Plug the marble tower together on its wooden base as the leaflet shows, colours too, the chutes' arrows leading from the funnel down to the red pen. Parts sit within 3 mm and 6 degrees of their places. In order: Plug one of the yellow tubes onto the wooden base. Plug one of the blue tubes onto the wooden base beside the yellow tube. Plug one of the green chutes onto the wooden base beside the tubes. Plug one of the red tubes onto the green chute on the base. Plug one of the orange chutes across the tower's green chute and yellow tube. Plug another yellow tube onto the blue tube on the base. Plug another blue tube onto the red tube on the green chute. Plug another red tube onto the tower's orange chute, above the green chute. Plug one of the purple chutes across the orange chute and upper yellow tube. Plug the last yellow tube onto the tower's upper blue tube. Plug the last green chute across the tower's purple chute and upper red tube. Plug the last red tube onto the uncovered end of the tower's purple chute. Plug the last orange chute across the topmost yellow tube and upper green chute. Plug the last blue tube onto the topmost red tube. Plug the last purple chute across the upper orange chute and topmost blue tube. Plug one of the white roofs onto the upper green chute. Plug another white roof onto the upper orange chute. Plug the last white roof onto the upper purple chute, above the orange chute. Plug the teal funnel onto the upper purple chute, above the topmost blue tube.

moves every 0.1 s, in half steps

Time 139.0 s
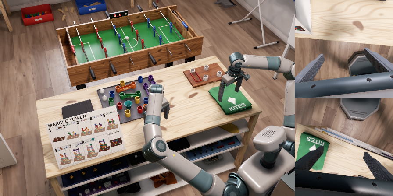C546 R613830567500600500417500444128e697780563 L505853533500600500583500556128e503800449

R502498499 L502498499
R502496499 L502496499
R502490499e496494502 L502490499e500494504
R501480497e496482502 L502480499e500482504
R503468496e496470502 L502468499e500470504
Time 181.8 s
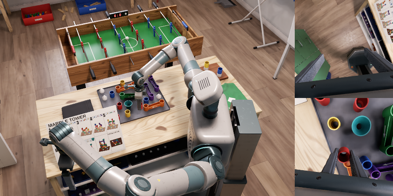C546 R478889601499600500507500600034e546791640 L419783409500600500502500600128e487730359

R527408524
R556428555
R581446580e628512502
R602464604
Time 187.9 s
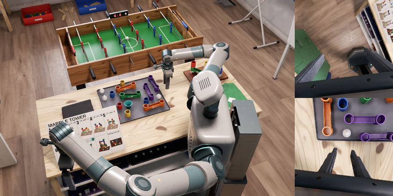C546 R522876634500600501477499597043e608796630 L419783409500600500502500600128e486731359

R399528371498482501500e377494544
R406534379498484501500e368492540
R416540392498486501500e369492533
R440542422e395490522
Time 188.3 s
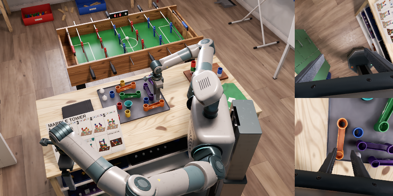C546 R505883615501600501468500595043e587794638 L419783409500600500502500600128e486730359

R465536450499494503500
R487522477
R497510490
hold
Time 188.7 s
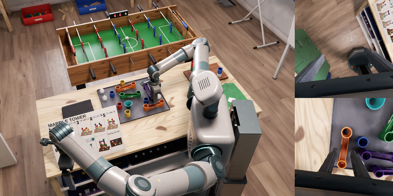C546 R502887611500600500466500594043e578793639 L419783409500600500502500600128e487730359

hold
hold
R502498499
hold
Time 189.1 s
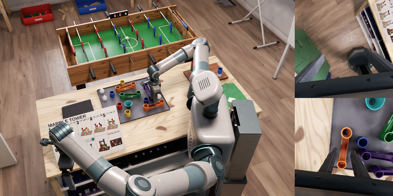C546 R502887611500600500466500594043e578793639 L419783409500600500502500600128e487731359

hold
R503498501
hold
hold
hold
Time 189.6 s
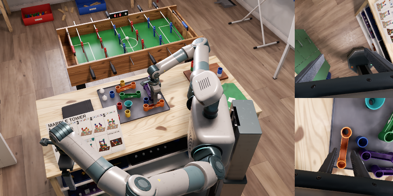C546 R502887611500600500466500594043e578793639 L419783409500600500502500600128e486730359

R502510499
R504526498
R504550498
R501564497
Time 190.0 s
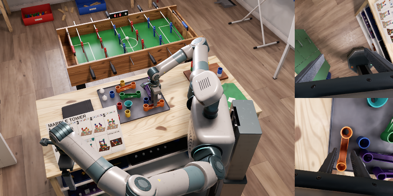C546 R502893611500600500466500594043e577793640 L419783409500600500502500600128e486730359

R501562497
R501548497500500500500
R504528498
R502514499500500500460
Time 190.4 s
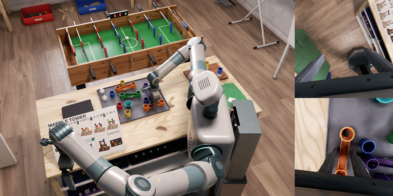C546 R502901611500600500466500594043e571793640 L419783409500600500502500600128e486730359

R502504499500500500460
R501500497500500500460
R501498497500500500490
R501496497500500500490
R502482499500500500490
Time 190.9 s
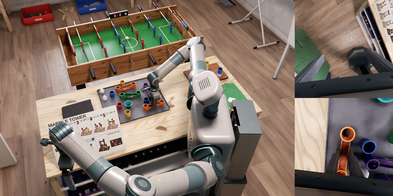C546 R502902611500600500466500594024e570793640 L419783409500600500502500600128e487730359

R502462499
R502426499
R504400500
R519392511500496500500
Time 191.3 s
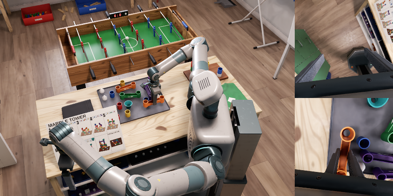C546 R502889611500600500466500594024e576792640 L419783409500600500502500600128e487730359

R539402530500490500500
R571422559500480500500
R598440583500470500500
R619458602502464499500e645502454
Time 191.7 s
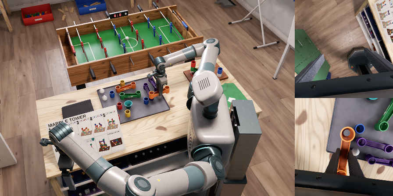C546 R515876621499600499454500589024e595792636 L419783409500600500502500600128e486731359

R629470609502462499500e638500446
R629476609502464499500e628498442
R629478609502462499500e610492442
R627478610502462499500e597486444
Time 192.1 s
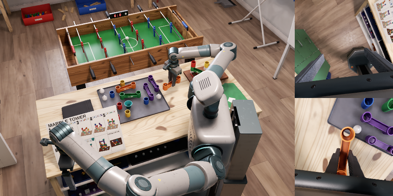C546 R537872640499600500435500576024e618792625 L419783409500600500502500600128e486730359

R628476611502462499500e581488447
R629476611502462499500e567482454
R629476611502462499500e554484460
R629478611502462499500e542488466
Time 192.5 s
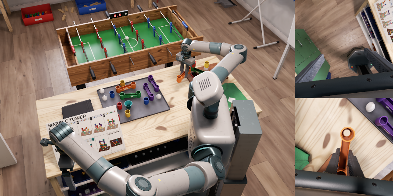C546 R560869658499600499420500560024e631790615 L419784409500600500502500600128e486731359

R627476610502462499500e533490473
R629478609502462499500e523494480
R629480609504462498500e513492489
R629480611504462498500e502494499
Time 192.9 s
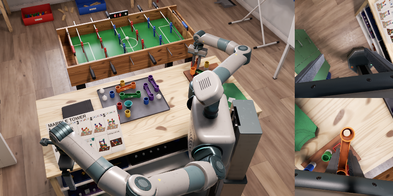C546 R582865677499600499409499541024e636789611 L419783409500600500502500600128e486731359

R627484610504462498500e489494510
R619494602503464496500e477506520
R603508588501468497500
R572532561501478497500
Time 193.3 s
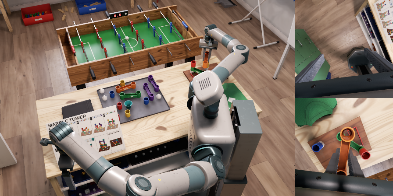C546 R602865693499600499402499521024e633789614 L419783409500600500502500600128e486731359

R540552536504488498500
R516558514504494498500
R504552503
R499532498
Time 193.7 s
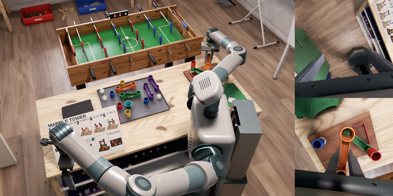C546 R606874696500600500401500517024e631793616 L419783409500600500502500600128e486731359

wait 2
R502498499
hold
R502500499
R501514497
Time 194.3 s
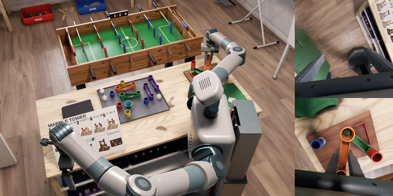C546 R605876696500600500401500517024e630794616 L419783409500600500502500600128e486731359

R502526499
R502532499
R502530499
R502524499e495522503
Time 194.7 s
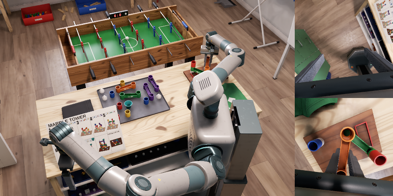C546 R605881696500600500401500517024e629797616 L419783409500600500502500600128e486731359

R501518497
hold
hold
hold
R502504499
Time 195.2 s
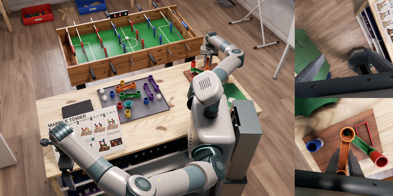C546 R605883696500600500401500517024e629799616 L419783409500600500502500600128e486731359

hold
R502504499500500500519
R502502499
hold
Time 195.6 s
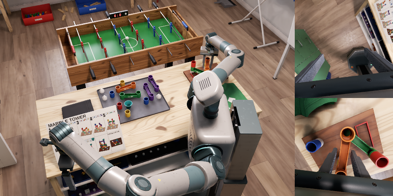C546 R605883696500600500401500517043e629799616 L419783409500600500502500600128e486731359

R502494499
R503490496
R503478496
R503464496
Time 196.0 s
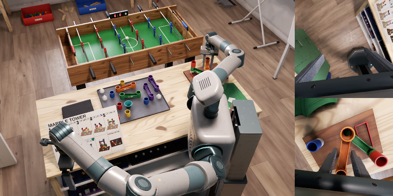C546 R605881696500600500401500517043e629799616 L419783409500600500502500600128e486731359

R502436499
R498412496500502500500
R480408481500504500500e513454494
R455424462500508500500
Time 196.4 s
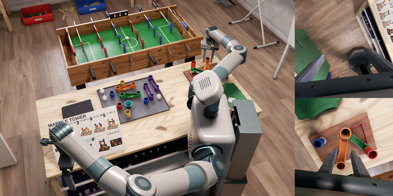C546 R603868695500600500402500518043e631791615 L419783409500600500502500600128e486730359

R420454437501516502500
R393478417500520500500e516484488
R375498403498524501500e506494495
R368510398498524501511e494502505
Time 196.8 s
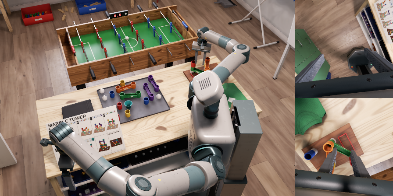C546 R585864682501600501405501530046e634788613 L419783409500600500502500600128e486731359

R365516397499526503500e486506511
R364518395499526503500e475508521
R364518395497526504500e465510528 Le498502501
R364518395497524504500e451510537
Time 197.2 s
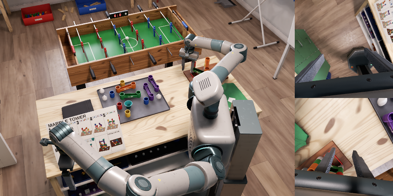C546 R561867665501600501410500544054e631788616 L419783409500600500502500600128e486731359

R364518395497524504500e441512542 Le498504501
R364518395498524501500e428512548
R364516395498526501500e414510553
R364516395498526501500e400512555
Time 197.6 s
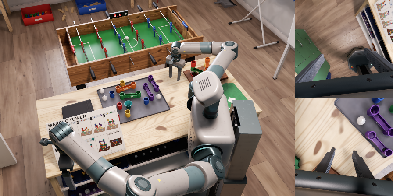C546 R537871648501600501418500557054e620790624 L419783409500600500502500600128e486731359

R367516396499526503500e389510554
R367516396499524503500e379510552
R367516396499524503500e366504550
R367516396498524501500e351500546
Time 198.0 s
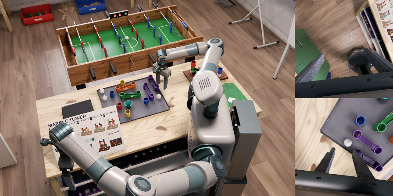C546 R513874632500600500427500569054e600791634 L419783409500600500502500600128e486731359

R367516396498526501500e340498538
R367516396498526501500
R367514396499526503500
R368516398501526502500
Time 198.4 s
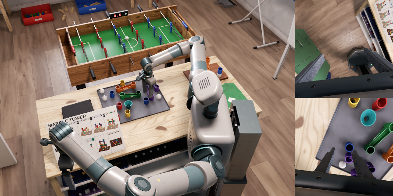C546 R489877615501600500439500579054e571790640 L419783409500600500502500600128e486731359

R367516396501524502500
R368518398501524502500
R375524403499524503500
R388530412499522503500e347502461
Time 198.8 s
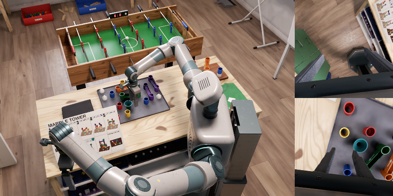C546 R466881599501600500451500587054e541790639 L419783409500600500502500600128e486731359

R420536437499516503500
R452534461
R481524483
hold
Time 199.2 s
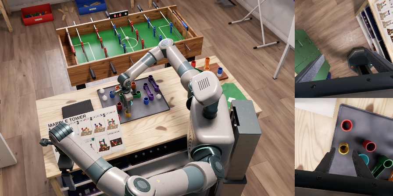C546 R457887592500600500456500590054e526791634 L419783409500600500502500600128e487731358

hold
hold
hold
R502510499500502500500
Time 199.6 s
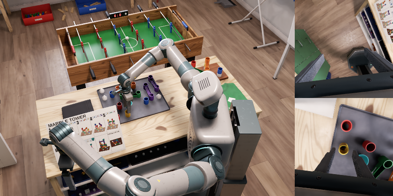C546 R457887592500600500456500590054e525791634 L419783409500600500502500600128e487731358

R502524499
R502546499
R502560499
R503560496
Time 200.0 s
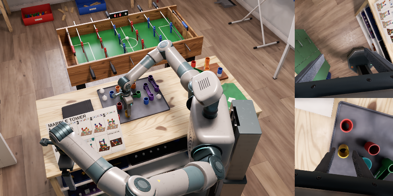C546 R457896592500600500457500590054e524793634 L419783409500600500502500600128e487731358

R503548496
R503528496
R502514499500500500460
R502504499500500500460
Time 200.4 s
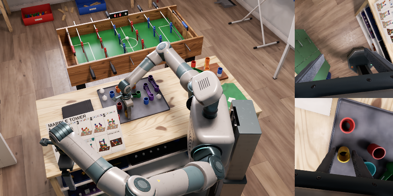C546 R457901592500600500457500590036e522796633 L419783409500600500502500600128e487731358

R502500499500500500460
R502498499500500500490
R502496499500500500490
R502482499500500500490
R502460499
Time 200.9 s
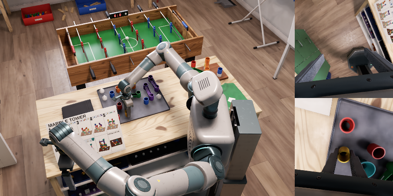C546 R457900592500600500457500590034e522796633 L419783409500600500502500600128e487731358

R504430500e512472507
R513410505
R539406521500502500500
R573418540500506500500
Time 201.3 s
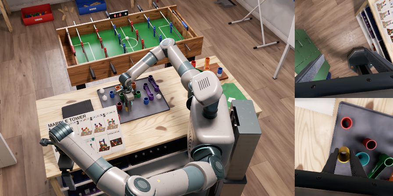C546 R460886594500600500457500590034e527791635 L419783409500600500502500600128e487731358

R607440564500512500500
R629456577500514500500
R644472586501516497500
R647478587501516497500
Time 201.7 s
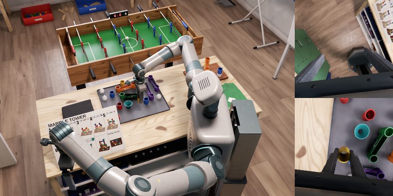C546 R482878607499600500465500594034e554790641 L419783409500600500502500600128e487731358

R647480587501516497500e680508499
R647480587499514498500e683508487
R647480587500514500500e682514472
R649482587499514498500
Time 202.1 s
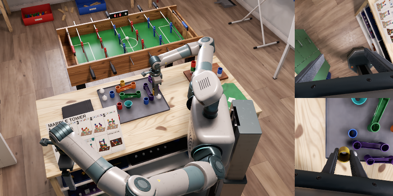C546 R508875621499600500473500596034e587791638 L419783409500600500502500600128e486731359

R648482588502516499500
R648482588501516497500e650496443
R647480587502516499500e638494435
R647480587502516499500e630494430
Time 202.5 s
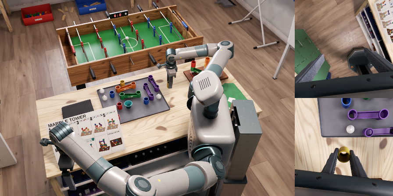C546 R533872636499600500482500598034e614791627 L419783409500600500502500600128e486731359

R648480588502516499500e614494429
R648480588502516499500e600490431
R648480588501516497500e586490434 Le499496503
R648482588501516497500e571488441
